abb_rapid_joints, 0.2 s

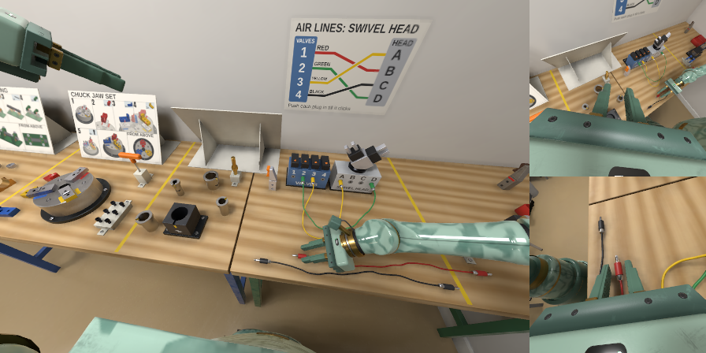R joints 83 47 -122 112 -67 20 -70, 346 -80 907, -5 74 -67, 100 5 -1, 25. L joints 128 84 -87 115 -91 86 -29, 428 327 1332, 58 -49 -65, -65 -76 -1, 26. Torso joints 396. Base. Camera 127 12 1435, 70 10 -71, 14 -99 0
T_ROB_R: MoveAbsJ [82.7,47.4,-122.0,112.2,-67.3,19.5,-69.6], vmax, fine, tool0;
T_ROB_R: g_MoveTo 25.5;
T_ROB_L: MoveAbsJ [127.9,84.5,-86.7,114.8,-91.0,85.7,-29.3], vmax, fine, tool0;
T_ROB_L: g_MoveTo 25.5;
Set_torso [396.0];
Set_base [0.0,0.0,0.0];

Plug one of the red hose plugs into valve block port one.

T_ROB_R: MoveAbsJ [80.5,46.9,-121.0,110.6,-66.9,19.6,-71.3], vmax, fine, tool0;
T_ROB_R: g_MoveTo 17.5;
T_ROB_L: MoveAbsJ [127.9,84.5,-86.7,114.8,-91.0,85.6,-29.4], vmax, fine, tool0;
Set_base [0.0,0.1,0.0];
